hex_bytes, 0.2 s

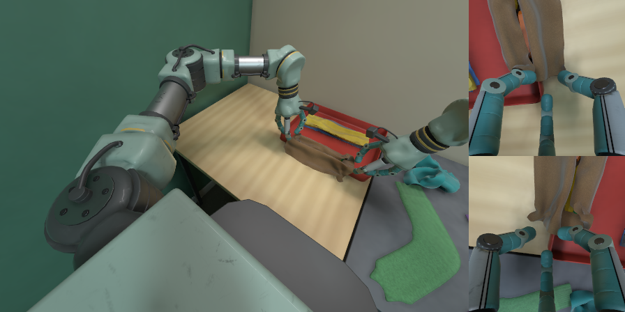R 405 405 286, -19 96 22, 85 5 52, 35, tips 0 -26 146, 22 13 147, -22 13 147. L 210 405 450, 26 96 -15, -37 -4 -93, 35, tips 0 25 147, 22 -13 147, -22 -13 146. Base. Camera 482, 0 77 64, 100 0 0

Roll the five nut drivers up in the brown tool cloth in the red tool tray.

8147D483A7F178274FBD080080080080080080080080080080E82982E7F676B8A7BDF800800800800800800800800800800800800
